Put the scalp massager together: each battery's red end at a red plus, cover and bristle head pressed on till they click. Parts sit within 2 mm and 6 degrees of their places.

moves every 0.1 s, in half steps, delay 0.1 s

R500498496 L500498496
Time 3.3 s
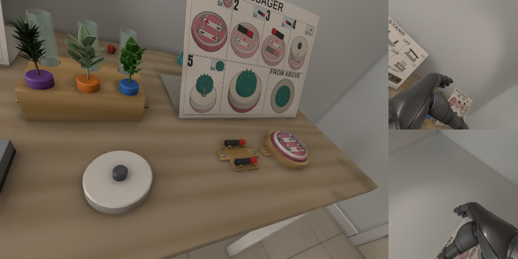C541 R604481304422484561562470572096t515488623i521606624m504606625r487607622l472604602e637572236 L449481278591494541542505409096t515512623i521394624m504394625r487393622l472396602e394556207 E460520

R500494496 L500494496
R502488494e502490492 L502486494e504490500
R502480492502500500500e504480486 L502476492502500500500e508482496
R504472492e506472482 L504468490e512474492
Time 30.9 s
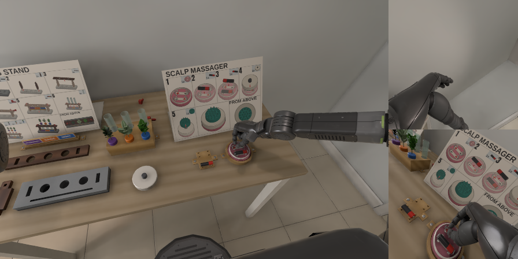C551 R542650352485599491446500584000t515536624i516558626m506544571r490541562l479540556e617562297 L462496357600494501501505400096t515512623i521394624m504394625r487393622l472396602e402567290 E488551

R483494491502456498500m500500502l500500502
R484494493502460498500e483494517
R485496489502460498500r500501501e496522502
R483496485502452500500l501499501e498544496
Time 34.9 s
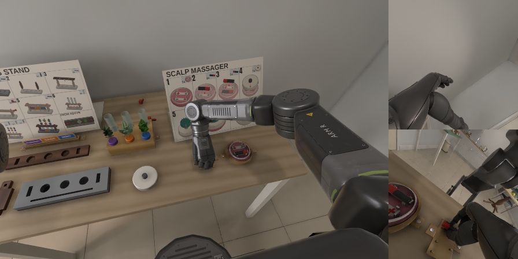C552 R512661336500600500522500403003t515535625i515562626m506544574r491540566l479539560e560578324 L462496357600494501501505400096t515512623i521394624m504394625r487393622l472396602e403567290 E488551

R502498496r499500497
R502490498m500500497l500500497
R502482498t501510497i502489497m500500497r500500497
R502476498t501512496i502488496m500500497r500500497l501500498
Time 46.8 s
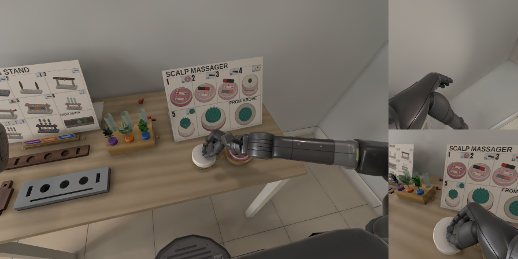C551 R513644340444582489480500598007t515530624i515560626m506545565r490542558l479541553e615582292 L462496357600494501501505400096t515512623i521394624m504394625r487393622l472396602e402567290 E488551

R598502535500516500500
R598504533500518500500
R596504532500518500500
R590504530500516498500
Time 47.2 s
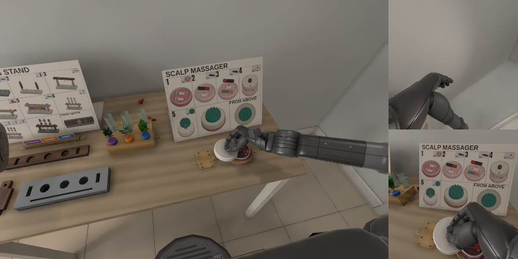C551 R538645348442582497495500600007t515530624i515560626m506545565r490542558l479541553e625572282 L462496357600494501501505400096t515512623i521394624m504394625r487393622l472396602e402567290 E488551

R557500520500510498500
R518498505500504500500
hold
hold
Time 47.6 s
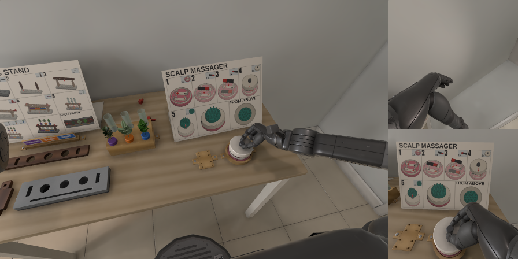C551 R548646351442582500501500600007t515530624i515560626m506545565r490542558l479541553e627570280 L462496357600494501501505400096t515512623i521394624m504394625r487393622l472396602e402567290 E488551

R498496498
hold
R500502498
R498510498
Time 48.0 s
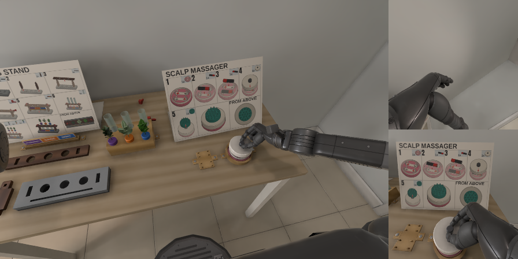C551 R548646351443582500501500600007t515530624i515560626m506545565r490542558l479541553e627570280 L462496357600494501501505400096t515512623i521394624m504394625r487393622l472396602e402567290 E488551

R498516498
R498516498e496506506
R498514498
R498512498
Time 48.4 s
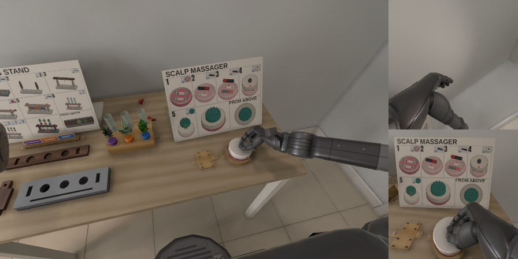C551 R548650351443582500501500600007t515530624i515560626m506545565r490542558l479541553e626572281 L462496357600494501501505400096t515512623i521394624m504394625r487393622l472396602e402567290 E488551

R498516498
R498518498
R500524496t501509498i501491497
R500532496t500511497i502489496m500500499r500500499l500501499
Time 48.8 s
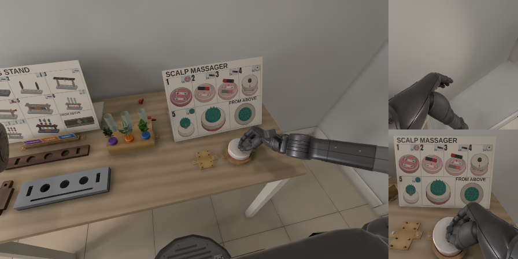C551 R548651352442581501501499600007t516530624i516560626m506545565r490542558l479541553e625573281 L462496357600494501501505400096t515512623i521394624m504394625r487393622l472396602e402567291 E488551

R498536496t500513497i502488496r500501499
R498534496t500514496i502487495
R496526496t499516496i501485495m500500499r500501499l500500499
R496512496t499517496
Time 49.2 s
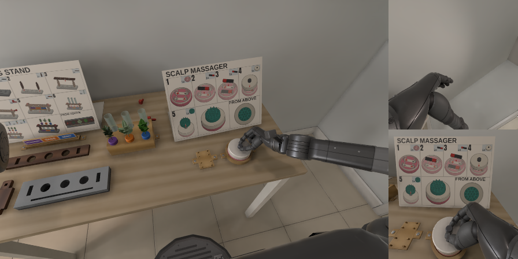C551 R548652352441581501500499600007t518530624i517559626m506545564r490543557l478542552e625574282 L462496357600494501501505400096t515512623i521394624m504394625r487393622l472396602e402567291 E488551

R496496496
R498484496
R498478498t501515495i503484494
R498480498t502513496i503485494
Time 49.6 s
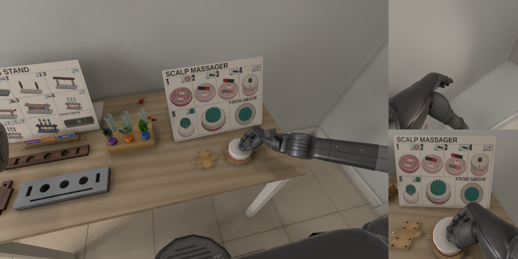C552 R548649351443582500501500600006t515531625i515560626m506545563r490543556l478542551e626572280 L462496357600494501501505400096t515512623i521394624m504394625r487393622l472396602e402567289 E488551

R498490496t502512496i503486495m500500499
Rt501508498i501491497
Ri500493498m500500501
Rt502509498i501492498r500499501l501500501
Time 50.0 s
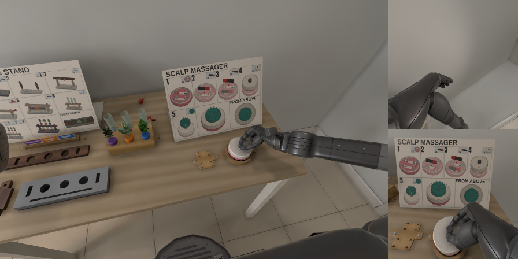C551 R548649351443582500501500600007t515530625i516560626m506545563r490543556l478542551e626571280 L462496357600494501501505400096t515512623i521394624m504394625r487393622l472396602e402567290 E488551

Ri501491497
Rt502511497i502489496r499500500
Rt502512497i502487496m500500499l500500499
Rt502510497i502490497
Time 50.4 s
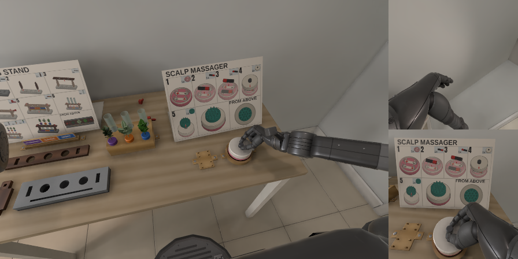C552 R548648351443582500501500600007t516530625i516560626m506545564r490543557l479542552e626571280 L462496357600494501501505400096t515512623i521394624m504394625r487393622l472396602e402567290 E488551

Rt502512497i502488496
Rt502513496i502487495r500500499
R498502498t502515496i502485495
R498510498t502516495i502484494
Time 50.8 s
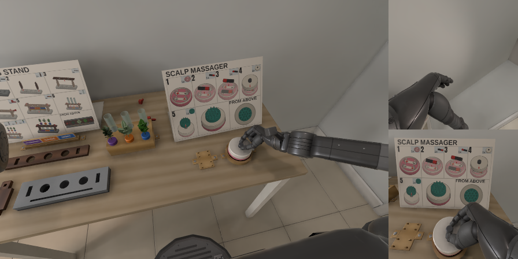C552 R548649351443582500501500600007t516530625i516559626m506545563r490543556l478542551e626571280 L462496357600494501501505400096t515512623i521394624m504394625r487393622l472396602e402567290 E488551

R498512496t501508498i501492498
R500506498t500499500i501500500
Ri500501500
Rt500498500i500501500
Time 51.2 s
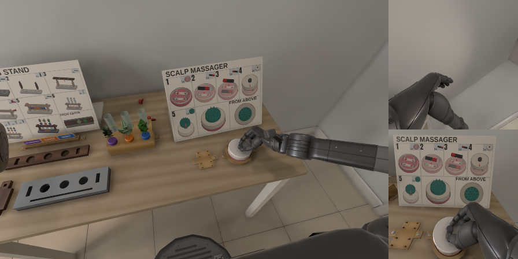C551 R548651351443582500501500600009t515529625i516561626m506545563r490543556l478542551e625573280 L462496357600494501501505400096t515512623i521394624m504394625r487393622l472396602e402567290 E488551

R498496496t501498500i500502500
R498494498t501497500i500502500
R500480498t500493500i500510499m500499504r500498503l501498502
R500456498t499488500i499514499r500498506l501498505
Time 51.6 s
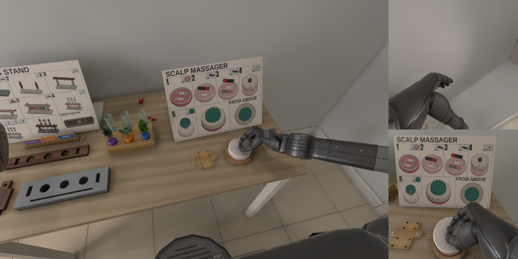C551 R547650351443582500501500600013t516527625i516563626m506545563r490543556l478542551e625573281 L462496357600494501501505400096t515512623i521394624m504394625r487393622l472396602e402567290 E488551

R501438492500496500500t499485500i499517500m500499508r500498506l500499504
R503428486500492498500t500483500i500517500m500499507r500500503l500499503
R507422478500486498500i500512500m500500506r500500502l500500502
R510416471500480496500t500494500r500500502
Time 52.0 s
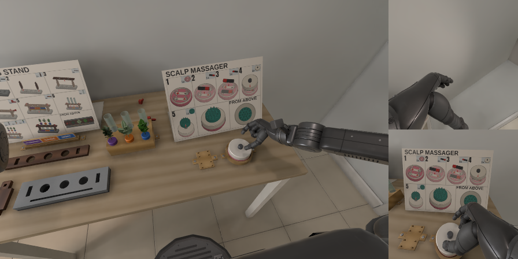C551 R548637349443582498497500600040t515509625i515584626m506543572r490541562l478539556e628565279 L462496357600494501501505400096t515512623i521394624m504394625r487393622l472396602e402567290 E488551

R510410467500476496500l501500502
R511406463500474496500m500500501r500500502
R506420466500478498500r500500502l500500502
R501458480500488500500r500500502l500500502
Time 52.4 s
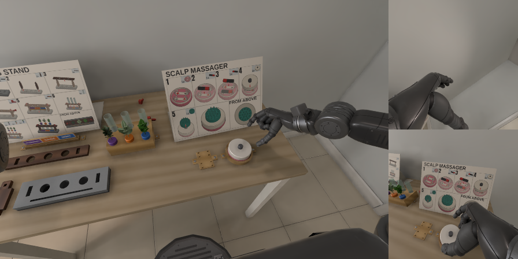C551 R551618342447584490481500598046t515505625i515588626m506543574r490540564l479539558e632555270 L462496357600494501501505400096t515512623i521394624m504394625r487393622l472396602e402567290 E488551

R498486494
R496498498500498500500
hold
B501500497
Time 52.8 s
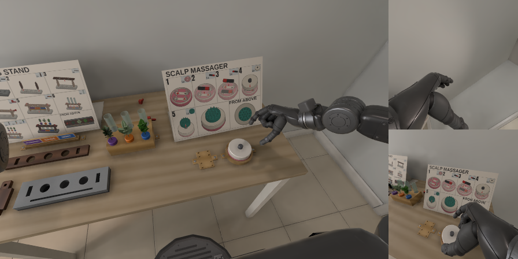C551 R551615341447584488477500597046t515505625i515588626m506543574r490540566l478539559e633553268 L462496357600494501501505400096t515512623i521394624m504394625r487393622l472396602e402567290 E488551

R498498498 B504501489
B509503476
B514505462
B519506450
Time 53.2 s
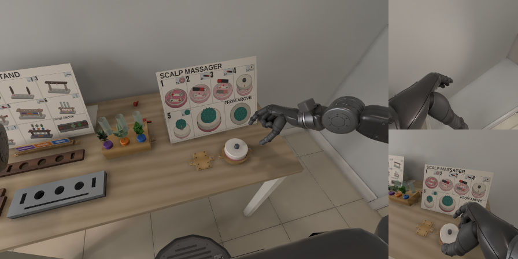C551 R550615341447584488477500597046t515505625i515588626m506543574r490540566l478539559e632553270 L462496357600495501501505400096t515512623i521394624m504394625r487393622l472396602e401567289 E488551

B523507441
B526508433
B528509428
B529509426
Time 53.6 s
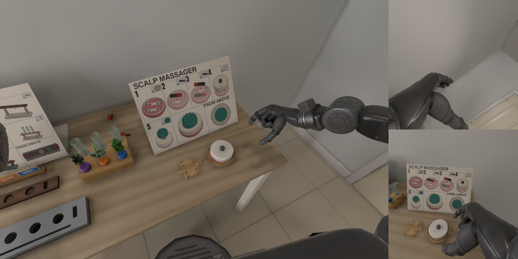C551 R551615341447584488477500597046t515505625i515588626m506543574r490540566l478539559e633553270 L462496357600494501501505400096t515512623i521394624m504394625r487393622l472396602e402567286 E488551

B529508425
B527508428
B525507434
B522507442
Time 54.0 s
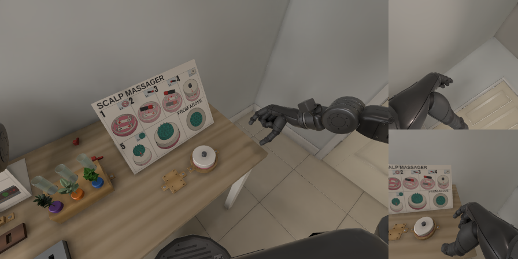C552 R551616341447584487477500597046t515505625i515588626m506543574r490540566l478539559e633553270 L462496357600494501501505400096t515512623i521394624m504394625r487393622l472396602e402567286 E488551

B518506452
B514504463
B509503475
hold
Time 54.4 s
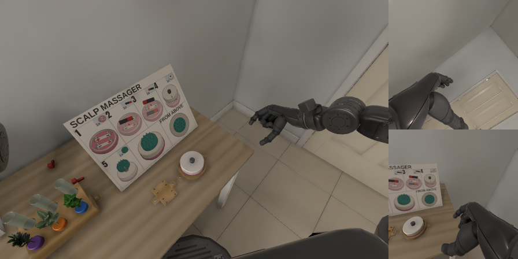C552 R551616340447584487477500597046t515505625i515588626m506543574r490540566l478539559e633553267 L462496357600494500501505400096t515512623i521394624m504394625r487393622l472396602e403567289 E488551

hold
hold
hold
hold
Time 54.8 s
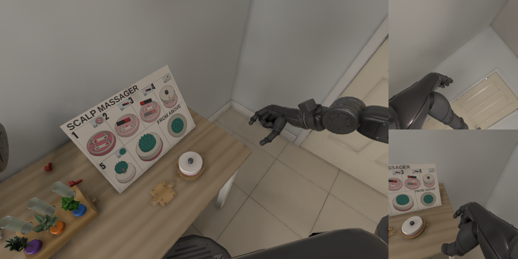C551 R551615341447584488477500597046t515505625i515588626m506543574r490540566l478539559e633553268 L462496357600495501501505400096t515512623i521394624m504394625r487393622l472396602e402567290 E488551

hold
hold
hold
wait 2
L500500498500500502500
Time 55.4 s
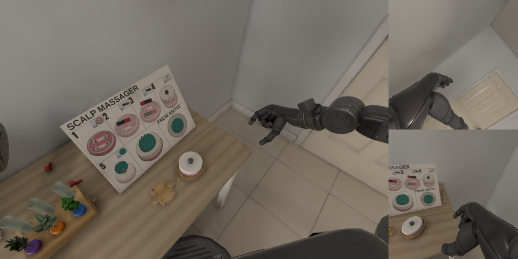C551 R551616341447584487477500597046t515505625i515588626m506543574r490540566l478539559e633553268 L462496357600494501501505400096t515512623i521394624m504394625r487393622l472396602e402567290 E488551

L506506500500498506500e494492498
L510512503501496512500e486486493
L514516505501496516500e483482491
L516524507501494520500e479476489
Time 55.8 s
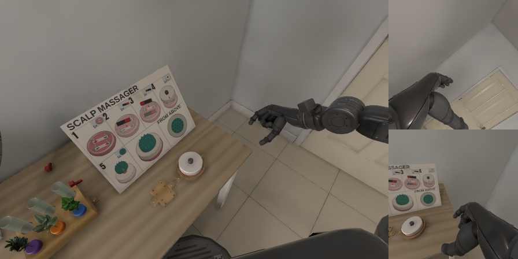C551 R551616341447584488477500597046t515505625i515588626m506543574r490540566l478539559e633553268 L464499358600501502502506400096t515512623i521394624m504394625r487393622l472396602e401565289 E488551

L513536511500492524500e473470484
L509544515500492528500e471470480
L501556516498490530500e469466478
L493564520496488532500e466464472
